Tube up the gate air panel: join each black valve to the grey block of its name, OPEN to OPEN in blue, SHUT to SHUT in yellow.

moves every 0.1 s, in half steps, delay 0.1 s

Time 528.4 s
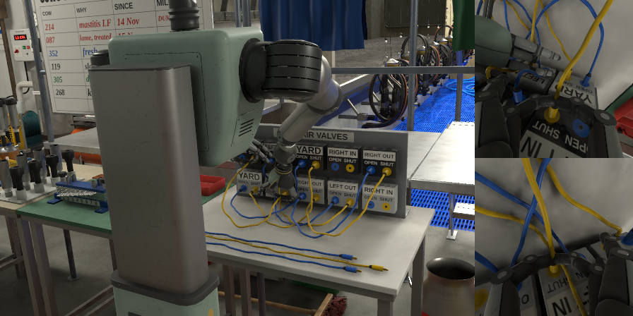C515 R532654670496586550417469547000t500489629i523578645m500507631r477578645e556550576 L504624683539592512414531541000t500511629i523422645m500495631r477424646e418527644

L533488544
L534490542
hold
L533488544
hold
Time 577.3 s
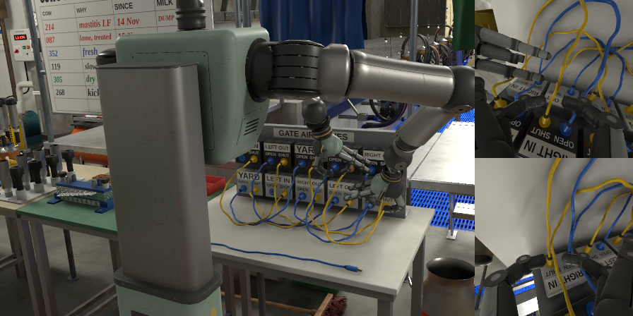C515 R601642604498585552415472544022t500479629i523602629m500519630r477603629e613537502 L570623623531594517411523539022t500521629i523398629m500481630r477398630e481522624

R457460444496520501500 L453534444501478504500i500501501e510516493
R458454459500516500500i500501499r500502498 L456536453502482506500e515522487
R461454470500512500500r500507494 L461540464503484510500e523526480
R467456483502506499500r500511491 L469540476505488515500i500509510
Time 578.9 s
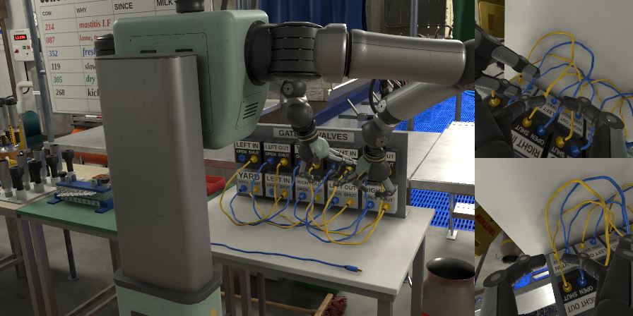C515 R591622588509589545423477560022t500479629i523601631m500519630r477597634e613522493 L559615609532593519406529518022t500521629i523389621m500481630r477399630e478513627

R499432515r500517480e500452494 L490488495i500531524e543466465
R497434518r500517480e501452496 L488488495i500533525e543466465
R497444516r500518479e499456498 L488498495i500535525e545474463
R497458516r500517480 L488514495i500536526e545490463
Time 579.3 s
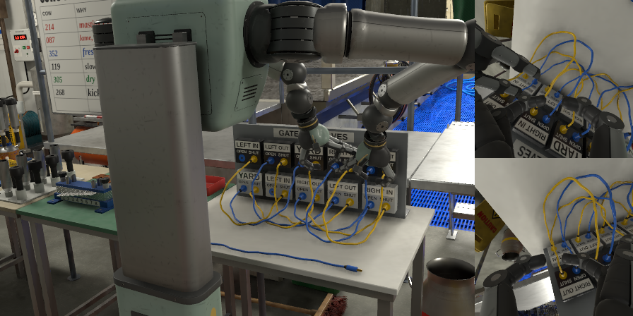C515 R591614588509589545423477560022t500479629i523601631m500519630r477598633e613513494 L560607609532593519406529518022t500521629i523390621m500481630r477399630e478504627

Rr500516480 Li500537526
Rr500515482 Li500538525
Rr500515482 Li500539525
Rr500515481 Li500539525
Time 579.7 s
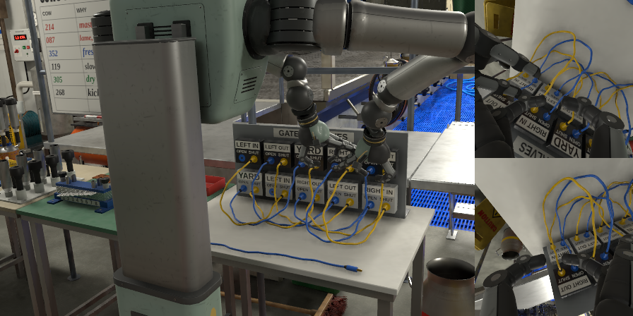C515 R591613587509589545423478559022t500479629i523601631m500519630r477599632e613512494 L560606610532593519406528518022t500521629i523393624m500481630r477399630e478504626

Rr500515481 L484524495i500539525
R495474512508508506500r500515482 L467528496509502520500i500540524
R491478505508514506500r500515482 L446534496509496520500
R486484496506520506500r500514482 L419540503509490522500i500541525
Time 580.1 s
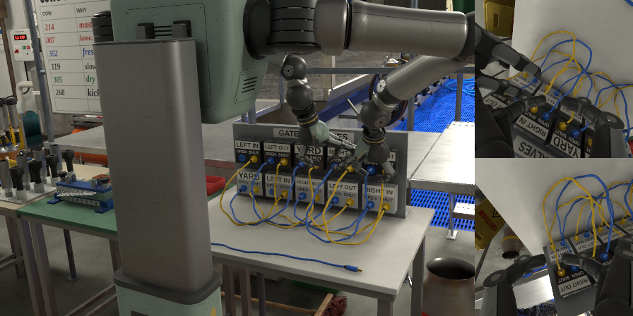C515 R590613587510589545424478561022t500479629i523601631m500519630r477601630e613513495 L558606609530593520405528515022t500521629i523393625m500481630r477399630e477504627

R486486488506528506500r500509487 L395546506510484524500i500542526
R488490483505534509500r500509487 L378548507510482524500e496516501
R492492482506538511500r500509487 L370546506508482525500i500544528e491512505
R491496480506542513500r500509487 L370542506505480523500i500545530e484514509
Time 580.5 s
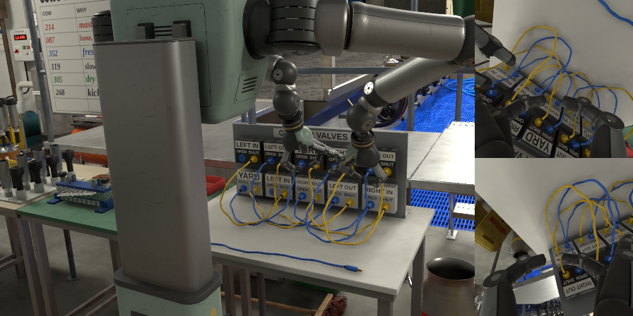C515 R585614582519589541432482571022t500479629i523601631m500519630r477604628e613514498 L539611611521595525402521499022t500521629i523395627m500481630r477399630e471507631

R475510466502536512500r500502496 L392526509505478515500i500508504e480512510
R472516465500532506500r500495505 L391522507504476513500i500477487
R471514467497530503500r500493507 L392522509504474511500i500469482
R471514469496528501500r500496504 L396520508501474510500
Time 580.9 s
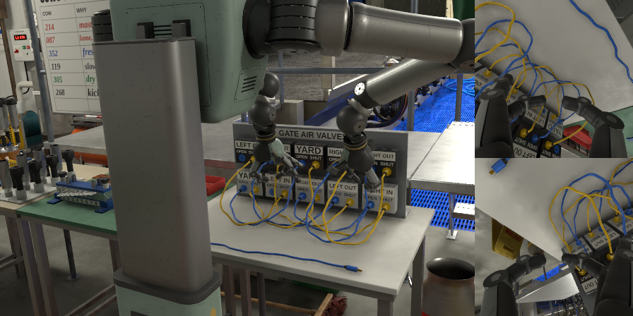C515 R581616576525589537453477586022t500479629i523601630m500519630r477605627e612517501 L514618613506595530402511482022t500521629i523416642m500481630r477399630e465510635

R472514471496528499500 L392522509501472508500i500488490e459516517
R471516469496528499500e488522562 L392522509501472508500i500496496e459512517
R473516469496530499500r500503497e486524567 L396522508501472508500i500496496
R473516469496530499500e482520575 L397522508502472508500
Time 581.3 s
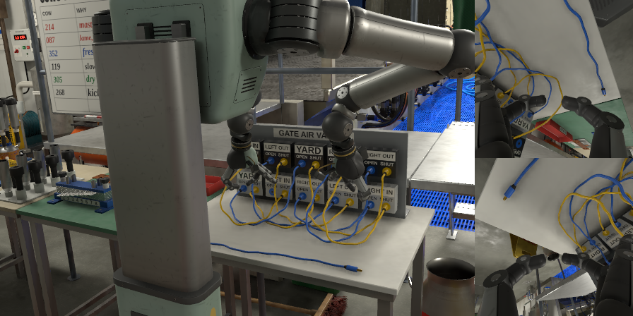C515 R575619569532590529472479594022t500479629i523601630m500519630r477600631e610522513 L491623615494595530408506462022t500521629i523402633m500481630r477399630e455513639

R473518469496530499500e477514585 L396526508502470508500i500493494
R473520469496530499500e471510587 L396528510500470506500
R476524470494532500500e467510582 L398530509500470506500i500496496
R476530470494532500500e462510577 L398534509501468508500
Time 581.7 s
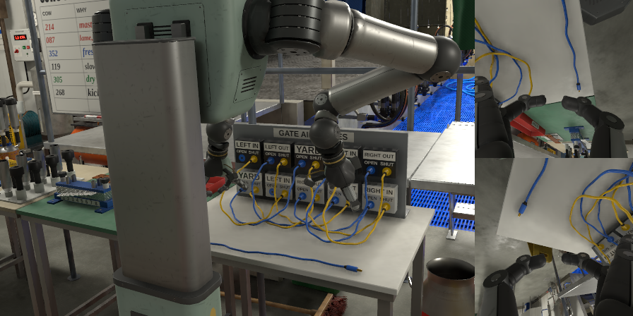C515 R570624562537591519494482598022t500479629i523601630m500519630r477600631e604525531 L468629617483594529418502443022t500521629i523397629m500481630r477399630e442518641

R476536470496532499500e460508573 L402538510502468508500
R479548473494534500500 L411550512502466506500e428540498
R482564476494536500500e471558509 L421562510501466504500e411560491
R483576480494530500500e474578483 L436572510501470504500e420570479
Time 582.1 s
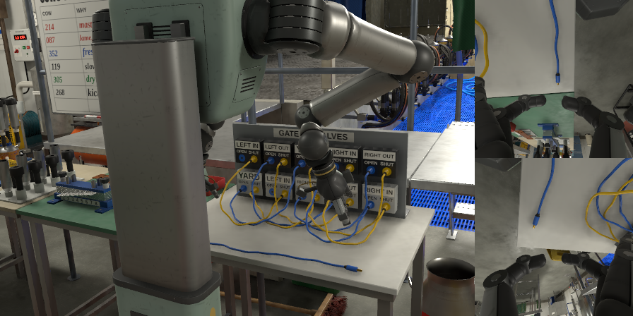C515 R566633557540591506518486597022t500479629i523601630m500519630r477600631e596532541 L448639620471593524435499424022t500521629i523398629m500481630r477399630e426526641

R486578483496522499500e474562491 L454576508501478504500e439570473
R493566492500512500500e480534502 L476564503503488501500e460560473
R497552497 L490550501e476546476
R499528498 L500526500e489524487
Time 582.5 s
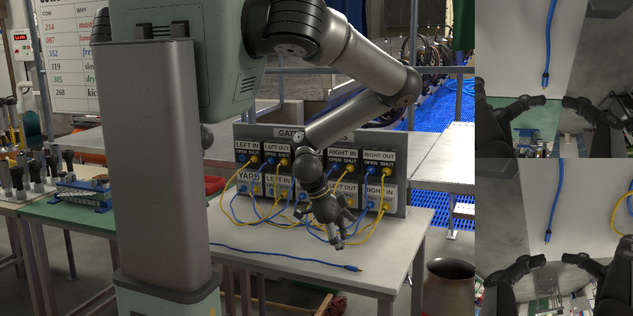C515 R564649554541591498532488594022t500479629i523601630m500519630r477600631e592542540 L439655621466592520446499416022t500521629i523397629m500481630r477399630e417539635

L499506498e496508495
R501498497500500500500
R499498498
hold
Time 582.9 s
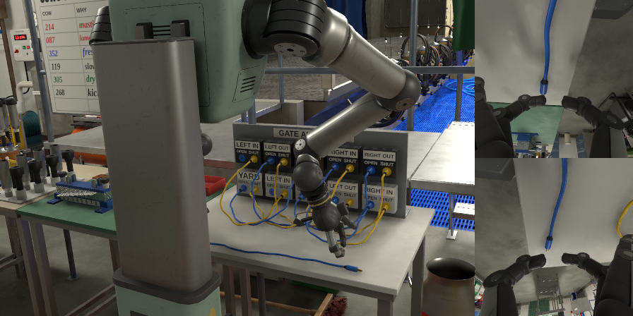C515 R564651554541591498532488594022t500479629i523601630m500519630r477600631e591543539 L439657621467592520446499416022t500521629i523397629m500481630r477399630e416540635

hold
hold
L501498497
L503498497
hold
